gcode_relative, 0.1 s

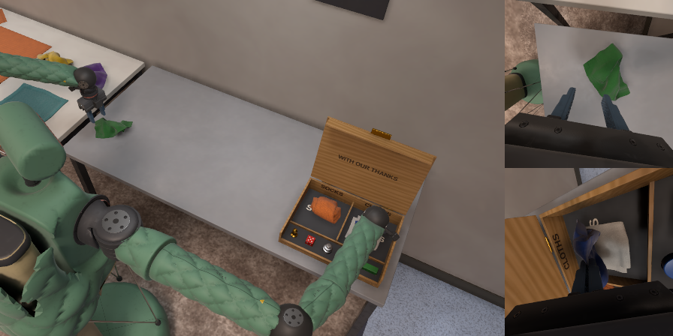R 618 -916 901, 50 -3 -87, -87 5 -50, 2. L 606 309 937, 0 0 -100, 98 -18 0, 49. Base. Camera -353 -814 2258, 58 23 -78, 42 -91 4

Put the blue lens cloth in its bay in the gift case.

T1 G91 G1 X-5.0 Y0.2 Z-5.1 A-0.1 B-0.7 C0.0 S0.0
